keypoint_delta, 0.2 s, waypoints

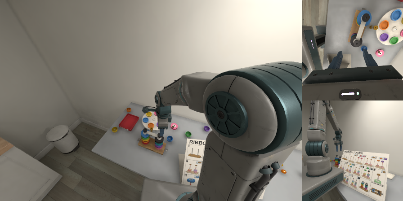R 56 532 376, -1 100 -1, 1 1 100, 60. Base. Camera 781, 0 65 76, 100 0 0

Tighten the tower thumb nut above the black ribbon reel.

R501496499500501499500501499 B500500500
